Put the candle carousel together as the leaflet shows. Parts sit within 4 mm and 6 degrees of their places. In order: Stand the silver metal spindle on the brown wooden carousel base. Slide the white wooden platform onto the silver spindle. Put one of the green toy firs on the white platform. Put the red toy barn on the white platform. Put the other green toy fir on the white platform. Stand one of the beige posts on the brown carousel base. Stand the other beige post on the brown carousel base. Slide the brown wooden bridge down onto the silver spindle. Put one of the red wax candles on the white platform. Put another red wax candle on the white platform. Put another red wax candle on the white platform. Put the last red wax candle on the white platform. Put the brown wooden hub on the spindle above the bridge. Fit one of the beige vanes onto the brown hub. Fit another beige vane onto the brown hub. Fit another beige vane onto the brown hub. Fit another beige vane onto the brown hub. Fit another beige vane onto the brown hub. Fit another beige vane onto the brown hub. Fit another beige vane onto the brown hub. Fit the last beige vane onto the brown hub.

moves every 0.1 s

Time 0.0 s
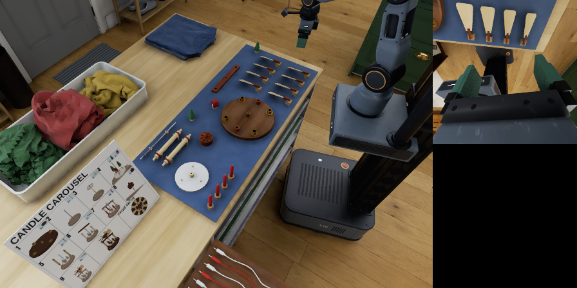C553 R595701547500600499527500596094e644611491

hold
B499500503
B495500511
B489500524
B484499536
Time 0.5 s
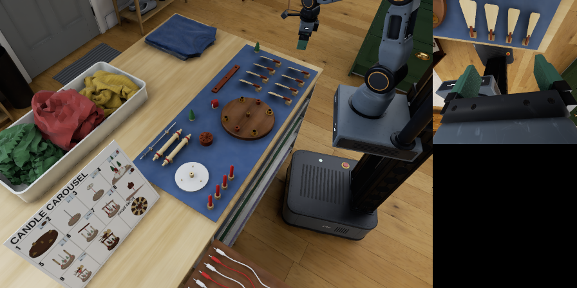C553 R595701543500600499523500597094e645611490

R500500499 B479499545
B475499552
B472498561
B469498568
B466498572
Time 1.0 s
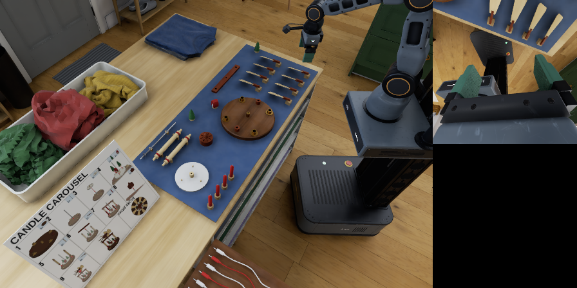C553 R595701523501600500503500600094e656611481

R501499500 B465498574
B464497577
B465497576
R500500500 B466497573
B467498568
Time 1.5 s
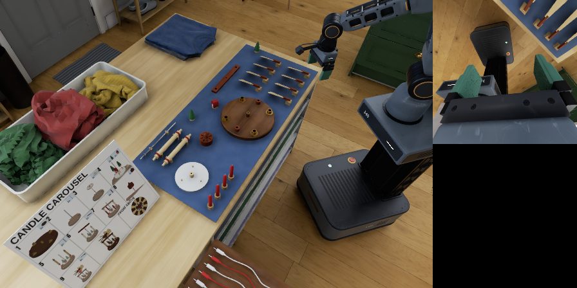C553 R604701494501600500471500596094e673611474

B470498562
B473498557
B477499549
B482499537
R499500501 B487499529
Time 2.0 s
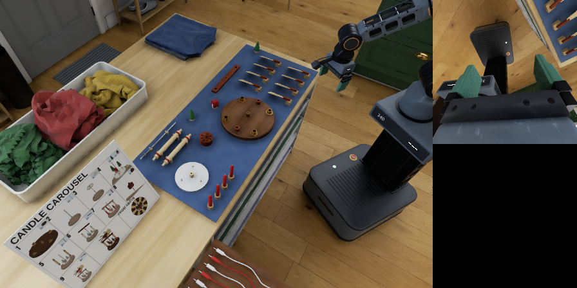C553 R614701479500600500454500589094e687611472

B492499519
B497499509
R499501501 B506500509
B518500520
R499501498 B531500537
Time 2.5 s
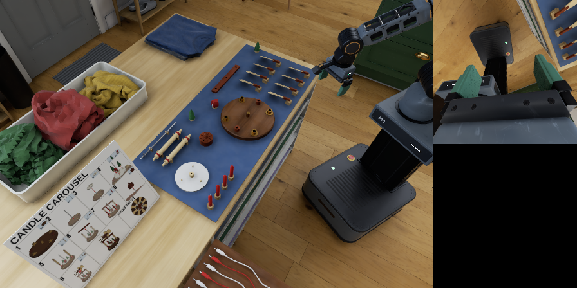C553 R611701472500600500449500586094e686611470

B542502552
B551503564
B557503568
B561504571
B562504573
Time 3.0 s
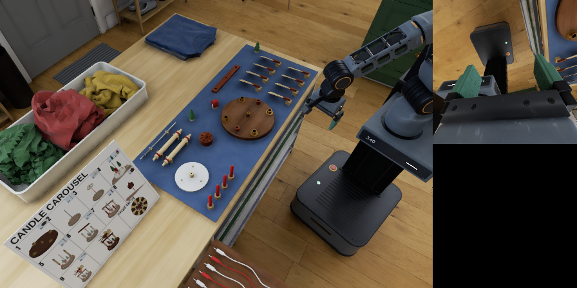C553 R592701432501600500432501573094e665611445

B560504570
B555504564
B547503555
B537502541
B526502528
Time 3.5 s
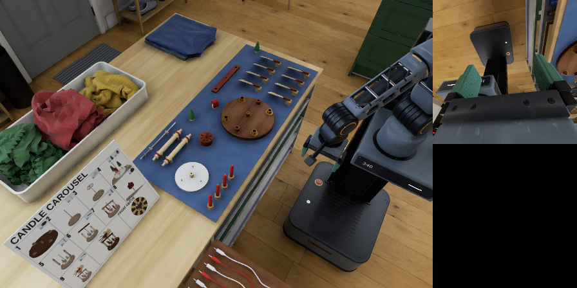C553 R583701386501600500416500555094e651611418

B514501515
R500499502 B504501500
R500499503 B501501491
B503501485
B505501478
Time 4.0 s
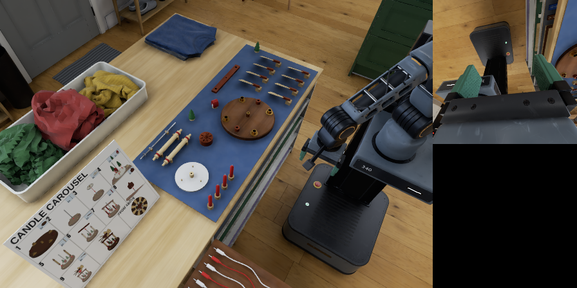C553 R580701385501600500417500556094e649611414

B506501471
B508501465
B510501460
B511500453
R500500501 B512500447
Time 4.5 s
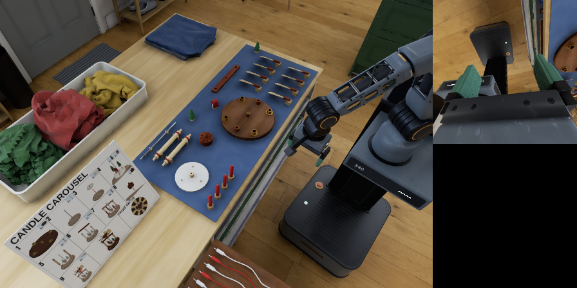C553 R572701394501600500425500566094e643611414

B514500441
B515500436
B516500431
B517500426
B518499422
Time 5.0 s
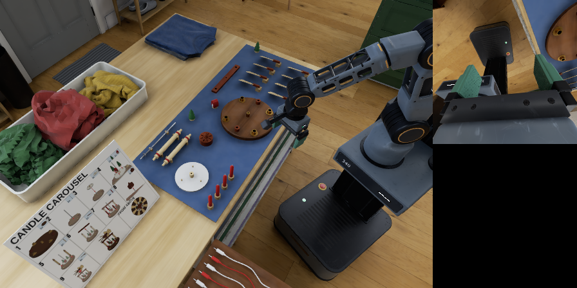C553 R559701416501600500445500583094e634611416

B519499419
R500500501 B520499416
B520499413
B520499411
B520498411
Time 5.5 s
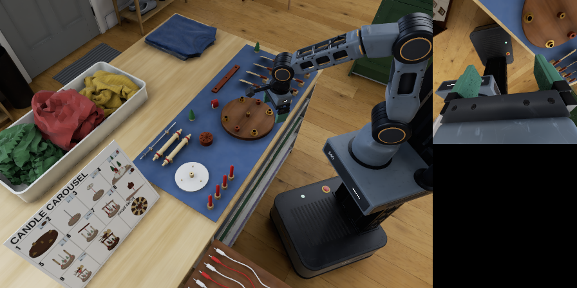C553 R552701441501600500469500595094e623611421

B521498411
B521498411
B520498414
B520498414
B520498416
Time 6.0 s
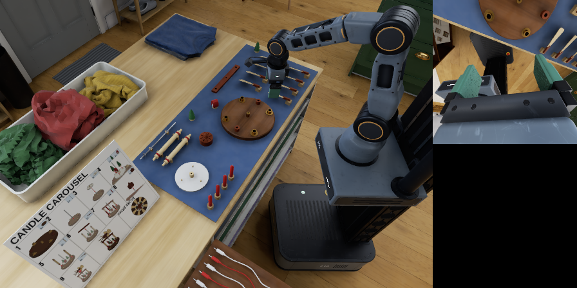C553 R553701471500600500501500600094e615611430

B519498420
B518498424
B518499428
B517499433
B515499437
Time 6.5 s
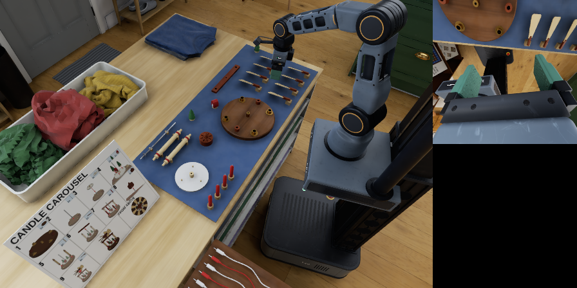C553 R563701499500600499531500595094e609611440

B514499441
B512499448
B511499454
B510499461
R499500500 B509499468
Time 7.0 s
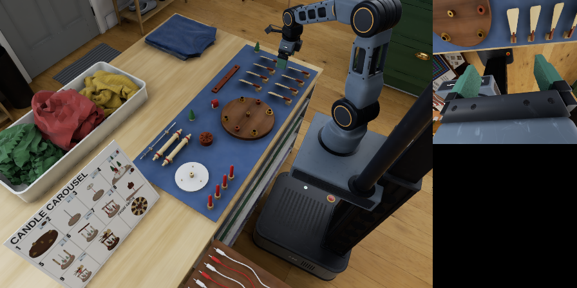C553 R572701512500600499547500588094e607611447

B507499473
B505499480
B503499487
R499500499 B501499494
hold
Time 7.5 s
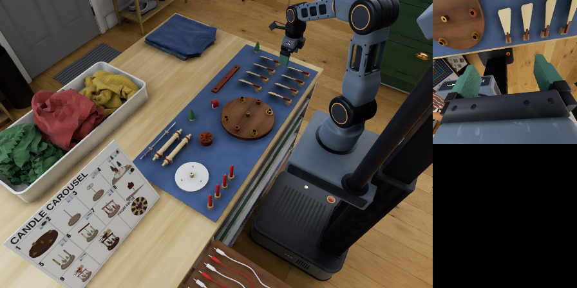C553 R576701517500600499553500585094e607611450

hold
hold
R500501500 B500500500
R500506500e500506500
R500514500e500514500
R500521500e500520501
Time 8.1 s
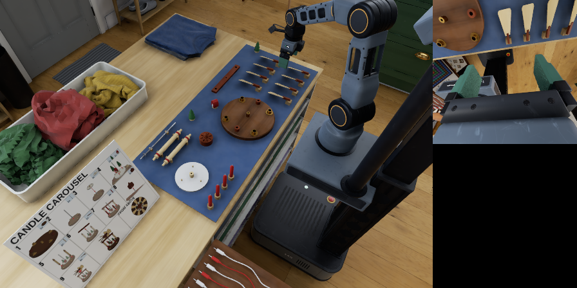C553 R576704517500600499553500585094e607614450

R500524500e499521501
R500524500e499521501
R500520500e500520500
R500513500e501519497
hold
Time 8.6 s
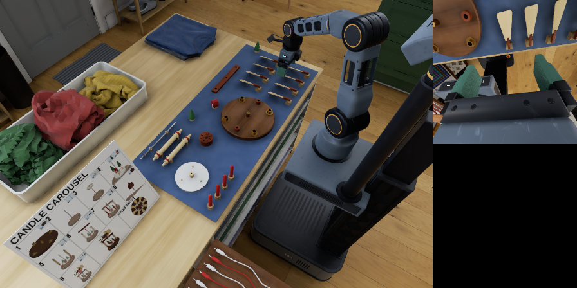C553 R576716517500600499553500585094e607625450

hold
hold
hold
hold
R490503494498503499460
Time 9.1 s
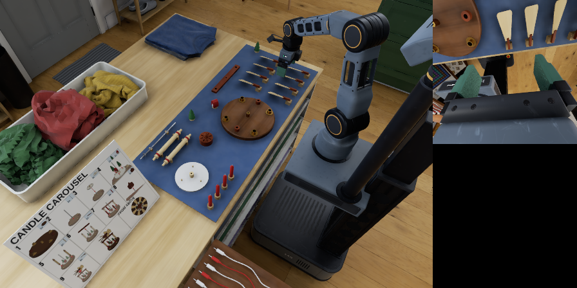C553 R575716516500600499553501585094e607626450

R478506488497506499460
R466508482496510499460
R459510478494512499500
R455511475493513499500
R454511475492514499500
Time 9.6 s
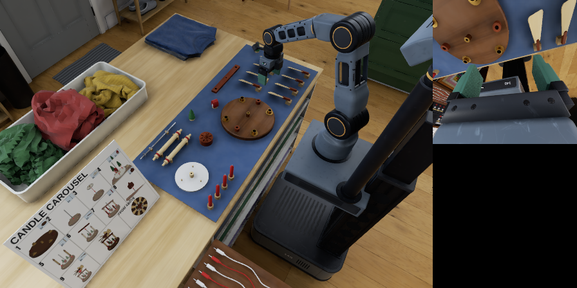C553 R555721505502599489570507571084e599628453

R453512474492514500460
R452512474493514501460
R452511474493514501460
R453511475492514501460
R452512475492515502463
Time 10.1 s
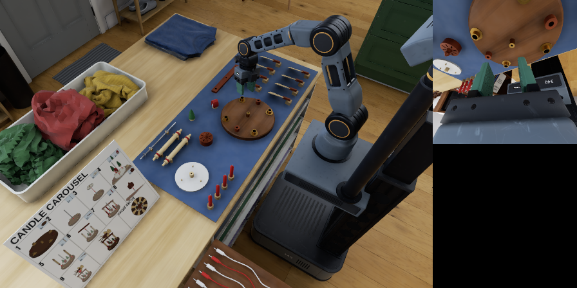C553 R531727493498597476585514551044e586633457

R452511475493515502500
R453511475493515502500
R453511475493514503500
R452511476493514503500
R452511476493515503500
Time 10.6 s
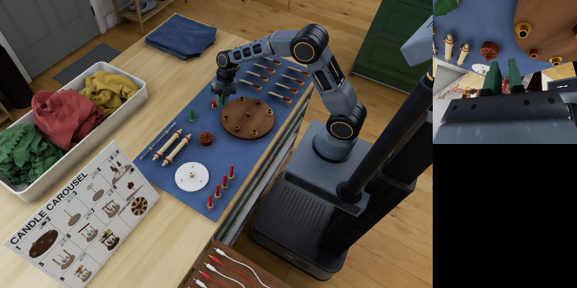C553 R502734478486593465595522520016e572642458

R452511476493516504500
R452510476494516505500
R451510476494515505500
R451511476494515504500
R452511477494516505500
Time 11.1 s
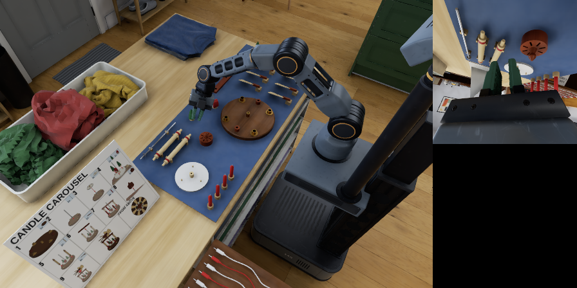C553 R478739466471588461596528492016e559652456

R451511476494516506500
R451510477495516505500
R451510478495516505500
R453510478496516506500
R456509479496515506500
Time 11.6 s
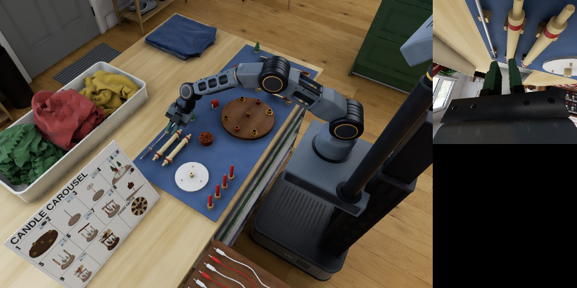C553 R449746451451580466585534459016e548666450

R464507484497512505500
R475505490498508504500
R487502496499504503500
hold
hold
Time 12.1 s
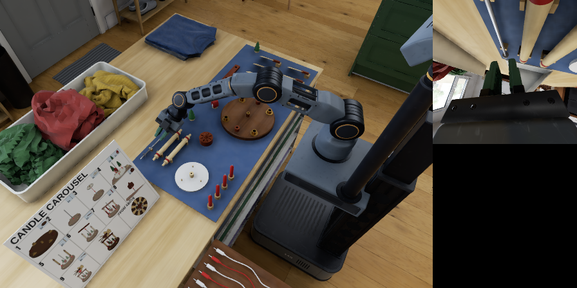C553 R440748447444577469579536450016e543674447

hold
hold
R494507498500501500500
R488515495
R485521494
R485520495
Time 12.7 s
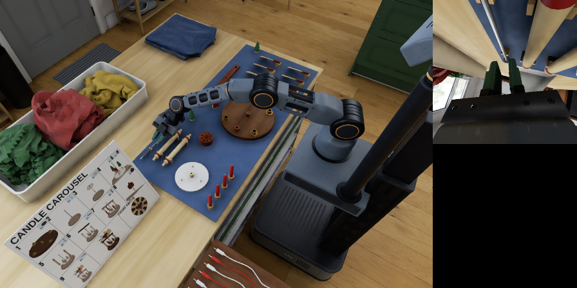C553 R436754446444577469578536450016e541683446

R488515495
R491511495
R494508497
R496506498
R498503499
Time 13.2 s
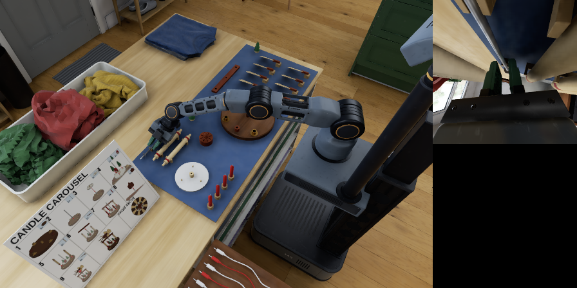C553 R431760444444577469578536449016e538695445

hold
R500500500
hold
R500500500500500500484
hold
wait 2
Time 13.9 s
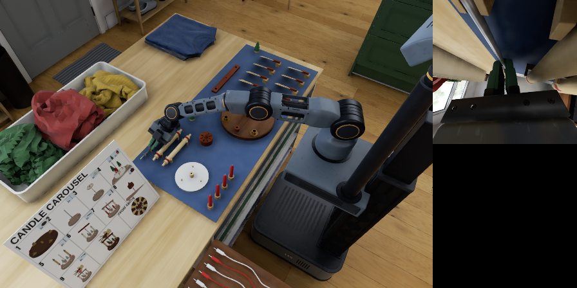C553 R431760444444577469578536449005e538695445

hold
hold
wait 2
R500489501501500500500
R503478503502500499500
R515473509506498497500
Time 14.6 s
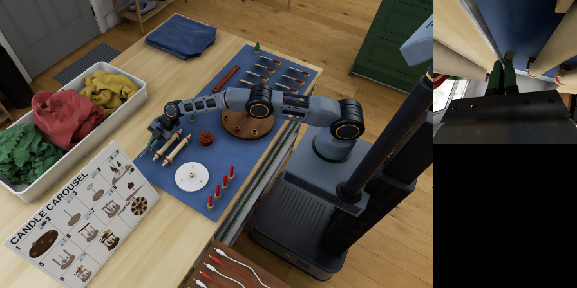C553 R432755444444578470578537450004e539690445

R528476517510497494500
R537478522513496492500
R541482524515496491500
R542485524516496490500
R543486523516496490500
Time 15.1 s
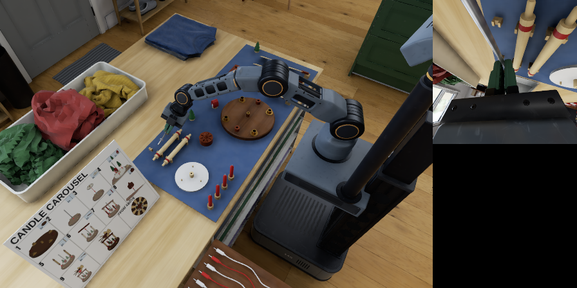C553 R451744455457590487586536465005e548664446

R543487520516497490500
R542488518516498490500
R542489516516498490500
R542490515517498490500
R542491513517498491500
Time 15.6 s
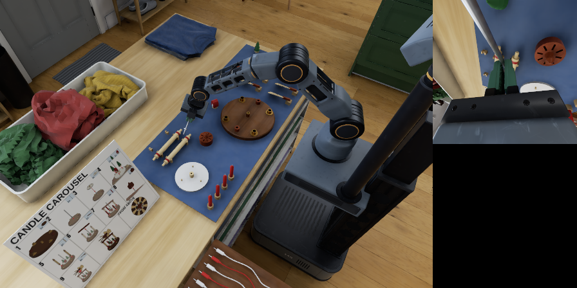C553 R474738465474595514593529479005e559648443

R542491512517499491500
R542491511517499491500
R541492510517499491500
R542493509517500491500
R541493508516500491500
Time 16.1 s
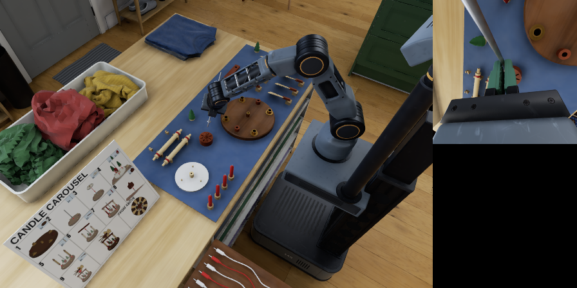C553 R497733471488590543598518489005e570638439

R542494507517500491500
R542495507517500492500
R543495506517500492500
R543495505517500492500
R541497504517500493500
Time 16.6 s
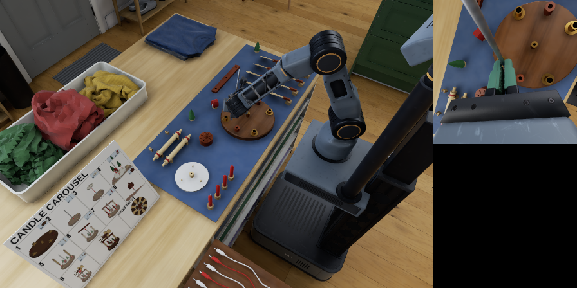C553 R521730474500573568600506494005e579632435

R538498503516500494500
R532499502513500495500
R522499500509500496500
R511499500
hold
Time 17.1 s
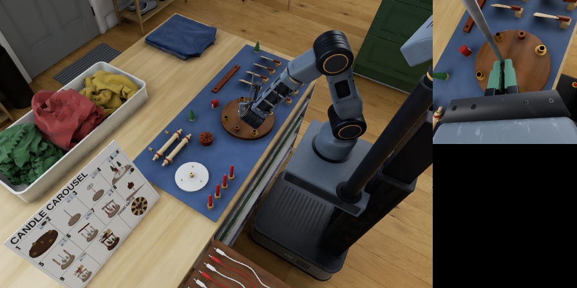C553 R535729475505558582600499495005e581631433

R501500500501500500500
hold
hold
R501502510
R502505519
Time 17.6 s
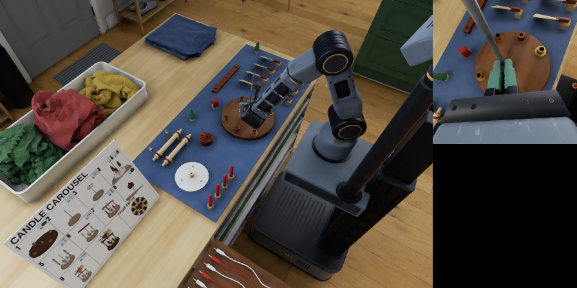C553 R535729476505557582600499495005e581631433

R502507521
R502508518
R501509510
R500509503
R500507500
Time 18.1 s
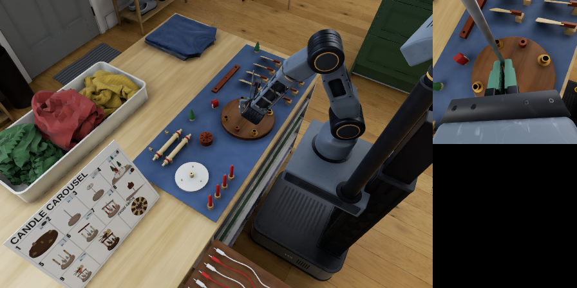C553 R536734484505557582600499495005e577633437

R500506500
R500505500
hold
hold
R501501500
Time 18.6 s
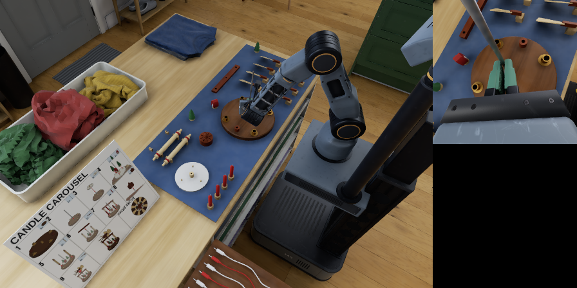C553 R536735484505556583600500495005e576634437

R501498500
R500495500
R500493500500501500500
hold
R500498500
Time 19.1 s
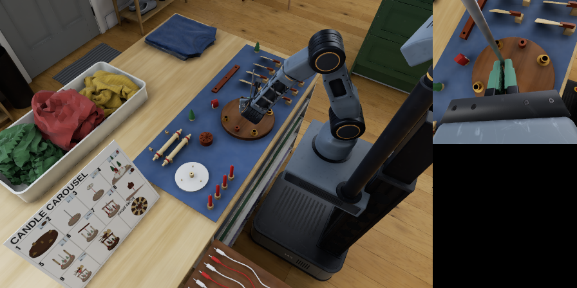C553 R536733484505557582600499494005e578633437

hold
hold
R500504501
R500507501
R500507501
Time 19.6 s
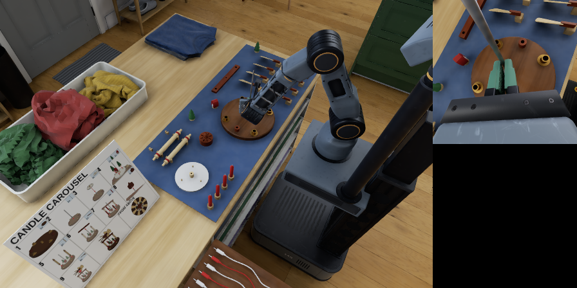C553 R536734484505557582600499494005e577633437

R501506500
R500504500
R500502500
hold
hold
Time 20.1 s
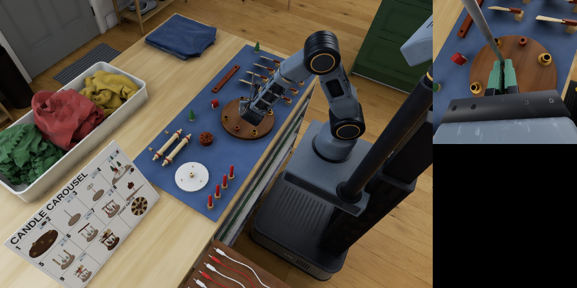C553 R537736484505557582600499494005e575634438

R500504500
R500508500
R499509500
R500508500
R500505500
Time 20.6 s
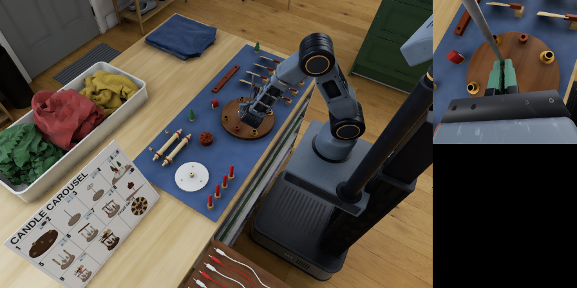C553 R536740484505557582600499494005e572636438

hold
hold
R500500500500500500521
hold
hold
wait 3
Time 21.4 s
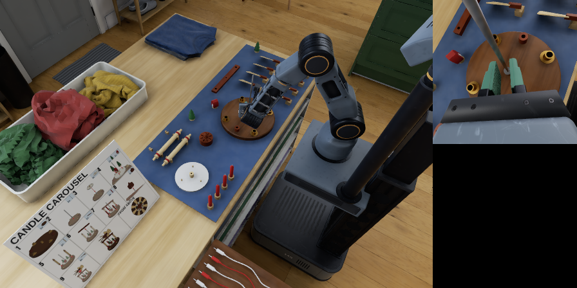C553 R536740484505557582600499494023e572637438

hold
hold
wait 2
R500491494500500500508
R499482488
R499476485500499500500
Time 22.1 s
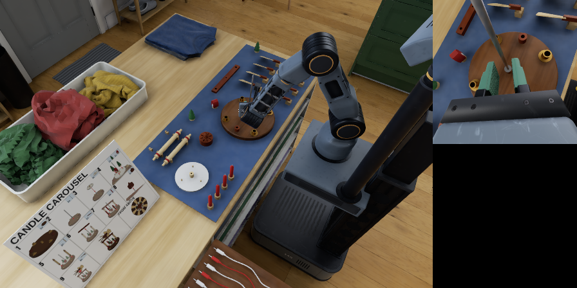C553 R536736482505557582600499494026e575634436

R497476484498497499500
R495483487494492499500
R493491491490488499500
R492496494489487497500
R492499495488486496500
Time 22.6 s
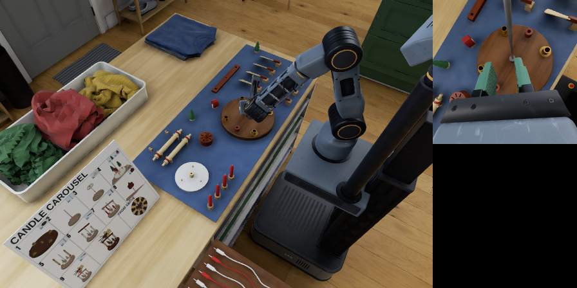C553 R533728475494567574599497511034e588628434

R492500495488486496500
R493499495489486496500
R492499495490486495500
R492500495490486494500
R493500494490485493500
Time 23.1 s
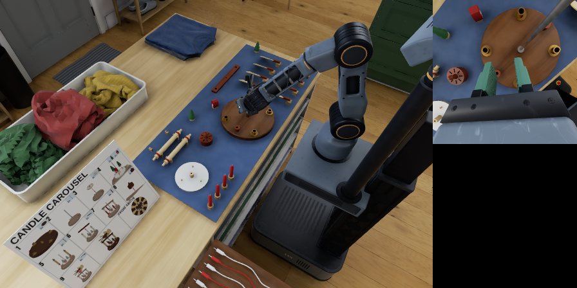C553 R529729473483582555592493538034e594626435

R492500493491485494500
R490500492492485495500
R490502491493484495500
R489503489493484495500
R488503488493484496500
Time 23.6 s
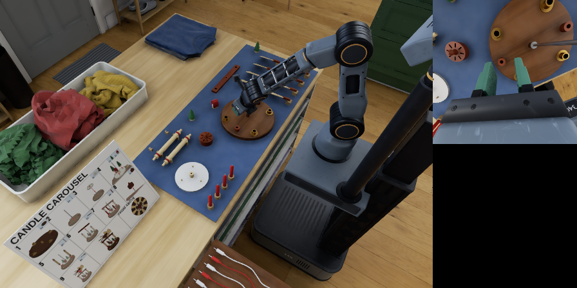C553 R523729468479591536576492564034e594626436

R486504486493483496500
R485505484493483497500
R484507482493482499500
R483507481493482500500
R482508481494483500500
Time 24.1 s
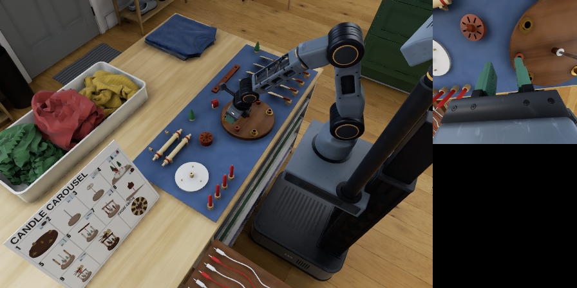C553 R515732459474595516551500586034e589628437

R481509479494484501500
R480509478493484502500
R481509478493484503500
R482509478494484504500
R482509478495484504500
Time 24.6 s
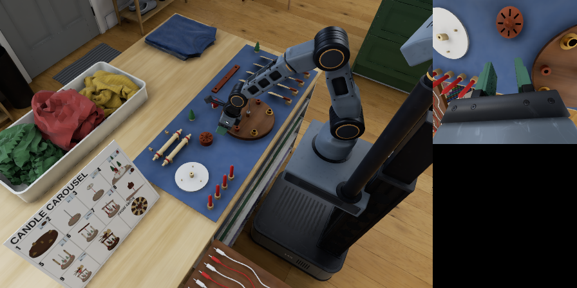C553 R504737447468595496523512597034e580632438

R482509478497483504500
R482509478498482505500
R484508478499482506500
R485507479500482507500
R486507480500483508500
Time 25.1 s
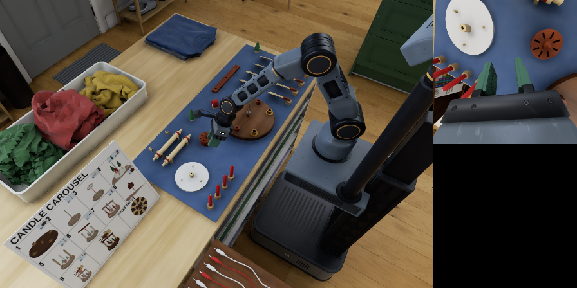C553 R495741436464592483493516599034e572636437

R487506481500484508500
R489505483501485508500
R490505484501485508500
R491505485500486508500
R491504485500487509500
